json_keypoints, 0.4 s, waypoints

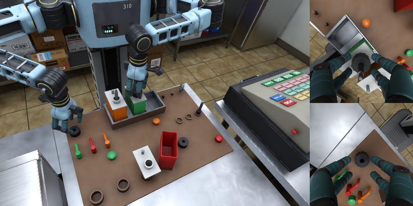R 369 -299 72, 0 1 -100, -70 71 0, 40, tips 19 -28 131, 19 28 131, -19 28 131, -19 -28 131. L 381 -30 169, 0 1 -100, 75 -66 0, 40, tips 19 28 131, 19 -28 131, -19 -28 131, -19 28 131. Base. Camera 862 -257 703, -55 36 -75, 46 88 9
{"right": {"points": [368.4, -299.9, 192.2, 389.9, -320.3, 72.1, 347.9, -277.8, 72.3], "thumb": [18.9, -28.0, 130.9], "index": [18.6, 27.9, 131.1], "middle": [-18.6, 27.6, 131.0], "ring": [-18.6, -27.8, 130.9]}, "left": {"points": [380.8, -30.2, 289.3, 403.2, -49.4, 169.2, 358.3, -9.6, 169.5], "thumb": [18.6, 27.9, 131.1], "index": [18.6, -28.3, 131.2], "middle": [-18.6, -28.0, 130.9], "ring": [-18.6, 28.2, 131.3]}, "base": [0.0, 0.0, 0.000]}

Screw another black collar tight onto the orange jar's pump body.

{"right": {"points": [368.5, -299.9, 192.2, 390.0, -320.3, 72.1, 347.9, -277.7, 72.2], "thumb": [18.9, -28.0, 130.8], "index": [18.6, 28.1, 131.1], "middle": [-18.6, 27.8, 131.0], "ring": [-18.6, -27.9, 130.9]}, "left": {"points": [380.5, -30.2, 289.7, 409.2, -22.0, 169.6, 350.8, -36.9, 169.8], "index": [18.6, -28.4, 131.3], "middle": [-18.6, -28.6, 131.0], "ring": [-18.6, 29.1, 131.2]}, "base": [0.0, -0.1, 0.000]}
